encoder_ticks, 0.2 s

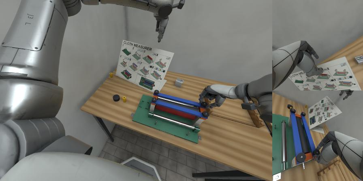R joints 69 84 -73 141 68 -46 35, 516 -205 140, -1 0 -100, 68 73 -1, 9, tips 16 34 133, 17 69 136, 7 49 68, -11 47 60. L joints 116 49 -99 90 86 -62 69, 765 107 341, 0 0 -100, -100 -1 0, 24, tips 14 -23 134, 16 -79 136, 7 -47 80, -11 -43 71. Torso joints 695. Base. Camera 131 27 543, 63 24 -73, 35 -94 0
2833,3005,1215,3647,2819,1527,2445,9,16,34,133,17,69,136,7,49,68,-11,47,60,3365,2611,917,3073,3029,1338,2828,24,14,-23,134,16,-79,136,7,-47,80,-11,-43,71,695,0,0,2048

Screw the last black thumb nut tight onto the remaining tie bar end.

2835,3007,1217,3652,2808,1517,2460,0,16,44,130,19,57,132,7,48,68,-11,46,61,3365,2611,917,3075,3028,1338,2830,24,14,-22,134,16,-79,135,7,-47,79,-11,-43,71,695,0,0,2048
